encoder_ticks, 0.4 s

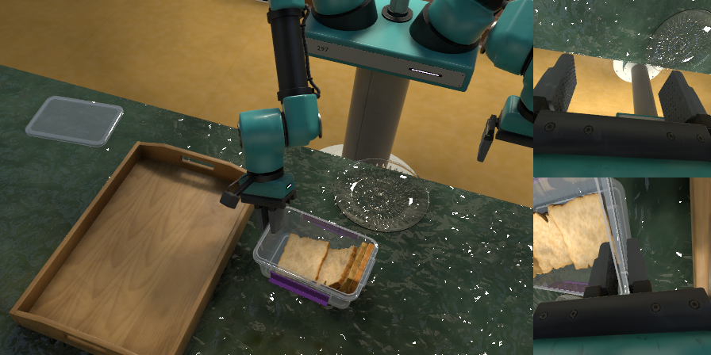R joints -11 59 82 -22 19 36, 797 -76 828, 37 27 -89, -9 -94 -32, 14. L joints -5 34 86 -22 64 15, 673 304 1041, 0 0 -100, 0 -100 0, 94. Camera 1385 130 1687, -61 -23 -76, -36 93 1
1920,2722,2979,1797,2269,2455,14,1996,2434,3026,1793,2772,2222,94

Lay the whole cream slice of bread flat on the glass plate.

1921,2722,2976,1816,2271,2438,25,1996,2434,3026,1793,2772,2222,94
